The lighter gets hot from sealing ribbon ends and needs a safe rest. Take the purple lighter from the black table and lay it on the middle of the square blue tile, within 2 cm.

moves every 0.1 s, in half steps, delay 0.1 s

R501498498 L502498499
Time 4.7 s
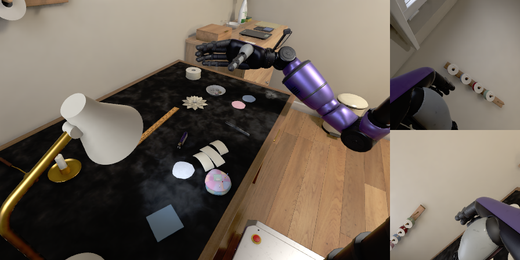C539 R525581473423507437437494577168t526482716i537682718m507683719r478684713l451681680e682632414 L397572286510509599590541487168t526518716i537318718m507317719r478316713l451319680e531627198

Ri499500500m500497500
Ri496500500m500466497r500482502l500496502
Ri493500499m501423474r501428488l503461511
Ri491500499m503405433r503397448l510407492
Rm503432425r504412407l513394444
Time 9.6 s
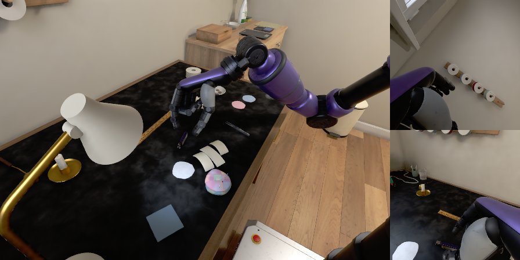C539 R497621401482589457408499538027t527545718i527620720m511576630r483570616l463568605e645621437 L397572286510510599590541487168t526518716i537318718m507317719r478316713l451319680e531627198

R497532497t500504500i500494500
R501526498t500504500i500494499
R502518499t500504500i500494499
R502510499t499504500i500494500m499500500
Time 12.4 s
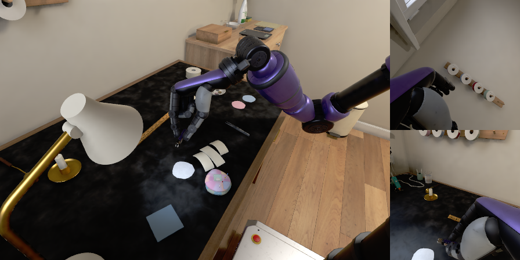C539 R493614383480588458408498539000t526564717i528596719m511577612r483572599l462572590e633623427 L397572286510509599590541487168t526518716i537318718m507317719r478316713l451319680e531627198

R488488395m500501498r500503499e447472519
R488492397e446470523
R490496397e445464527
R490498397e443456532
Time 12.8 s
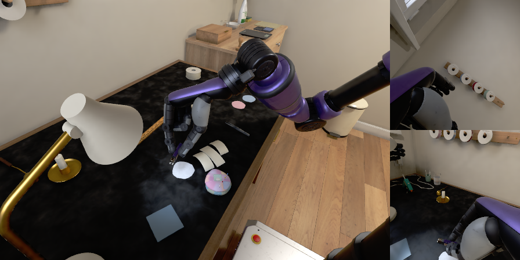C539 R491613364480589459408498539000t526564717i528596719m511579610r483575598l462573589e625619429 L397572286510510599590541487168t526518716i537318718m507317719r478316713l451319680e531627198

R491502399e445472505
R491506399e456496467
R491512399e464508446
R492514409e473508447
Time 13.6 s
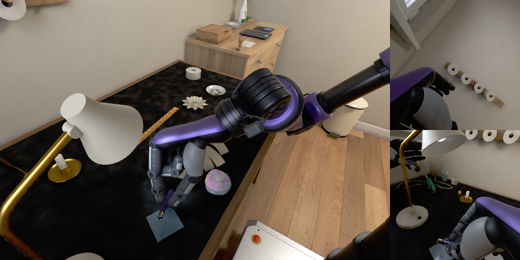C539 R487618325482589458408499538000t526564717i528596719m511579610r483575598l462573589e608616415 L397572286510510599590541487168t526518716i537318718m507317719r478316713l451319680e531627198

R502518491
R501510498
R502504499
hold
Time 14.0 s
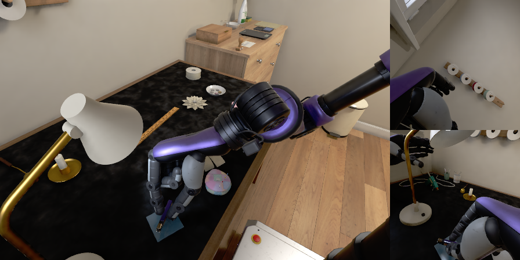C539 R487623322481589458408499538000t526564717i528596719m511579610r483575598l462573589e610618414 L397572286510510599590541487168t526518716i537318718m507317719r478316713l451319680e531627198

hold
R502506499
R502514499
R502518499
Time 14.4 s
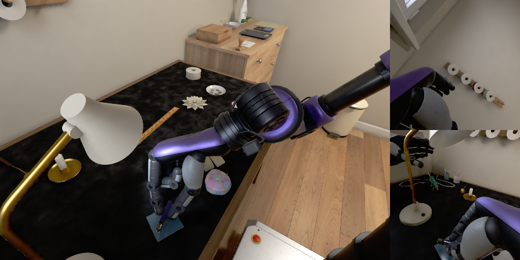C539 R487623322481588457408499538000t526564717i528596719m511579610r483575598l462573589e610618414 L397572286510509599590541487168t526518716i537318718m507317719r478316713l451319680e531627198

R502518499
R504514499
R504508499
R502502499
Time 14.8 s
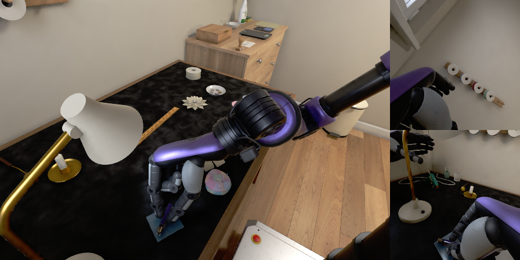C539 R487627322481588457407499538000t526564717i528596719m511579610r483575598l462573589e613619414 L397572286510510599590541487168t526518716i537318718m507317719r478316713l451319680e531627198

R502500499
hold
hold
Rt500505498i501495498
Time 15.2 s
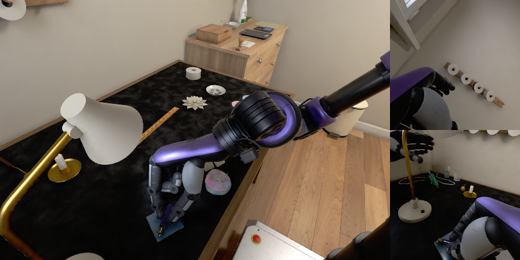C539 R487628322481588457408499538000t526564717i528596719m511579610r483575598l462573589e613620414 L397572286510509599590541487168t526518716i537318718m507317719r478316713l451319680e531627198

R502496499t499500500i500499500
Rt500498500i500502500
Rt500498500i499503500
R501490498t501497500i500504500
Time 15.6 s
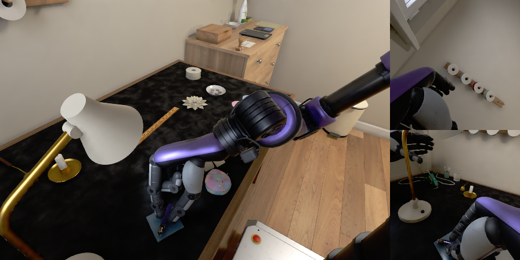C539 R487627322481588457408499538000t525562718i528596720m511579610r483575598l462573589e613620414 L397572286510509599590541487168t526518716i537318718m507317719r478316713l451319680e531627198

R504480499t501492500i499511500m500499503r500499503l500499503
R507464502t501485500i498518500m500495507r500497507l502495505
R512452505t500479500i498523500m500500509r500498506l501497509e478484512
R521442509t500482500i498520500m500499507r500497511l501499505e478482517
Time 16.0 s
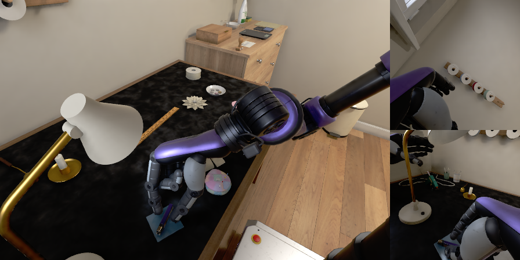C539 R487623322481588457408498538012t526554717i528607719m512577613r483573602l462571592e612619414 L397572286510509599590541487168t526518716i537318718m507317719r478316713l451319680e531627198

R529434515t500490500m500500505l501499503e480482518
R538434519i500505500m499502507r500499508l501500503e485484521
R543438521m499502507e487484522
R546448523m500500504r499500503l500500503e487478537
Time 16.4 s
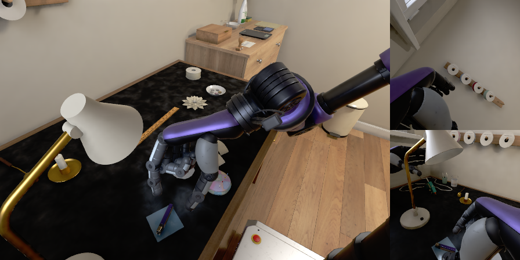C539 R493610325480588457408498539038t526537717i526627719m511576622r483570612l463568598e609616417 L397572286510509599590541487168t526518716i537318718m507317719r478316713l451319680e531627198

R544454523m500500503l500500503e480460564
R534464520m500500503l500500503e479456566
R522476513m500500503l501500503e483464550
R511490503m500499503e489478528
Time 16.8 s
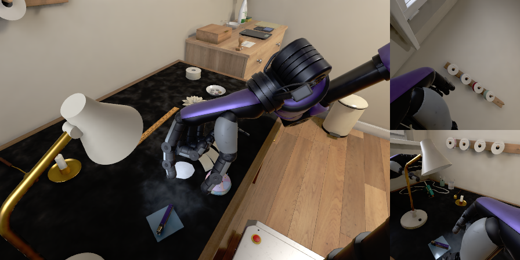C539 R502600331479588457408497539039t526537718i527628719m511577627r482570615l462569602e607611426 L397572286510509599590541487168t526518716i537318718m507317719r478316713l451319680e531627198

hold
hold
R502498499
hold
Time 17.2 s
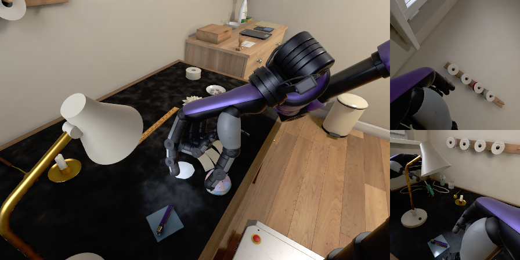C539 R503599331481588457408498538039t526537718i527628719m511576630r482570616l463568604e605608429 L397572286510509599590541487168t526518716i537318718m507317719r478316713l451319680e531627198

hold
hold
hold
hold
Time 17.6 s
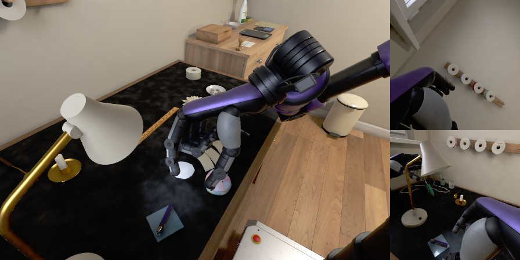C539 R503599331481588457408499538039t526537718i527628719m511576630r482570616l463568604e605608429 L397572286510509599590541487168t526518716i537318718m507317719r478316713l451319680e531627198

hold
hold
hold
hold
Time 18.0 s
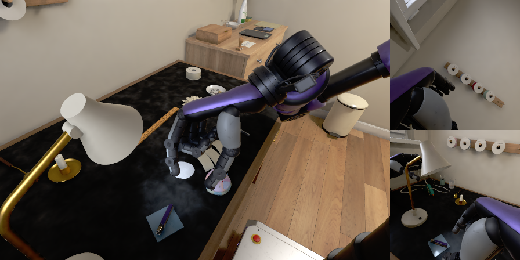C539 R503599331481588457408499538039t526537718i527628719m511576630r482570616l463568604e605608429 L397572286510509599590541487168t526518716i537318718m507317719r478316713l451319680e531627198

hold
hold
hold
hold
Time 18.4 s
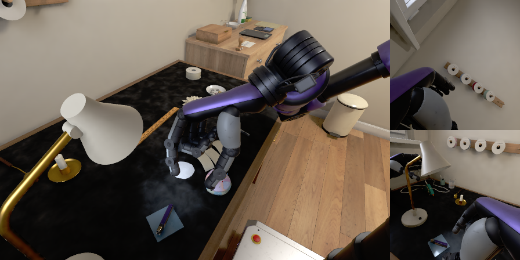C539 R503599331481588457408499538039t526537718i527628719m511576630r482570616l463568604e605608429 L397572286510509599590541487168t526518716i537318718m507317719r478316713l451319680e531627198

done
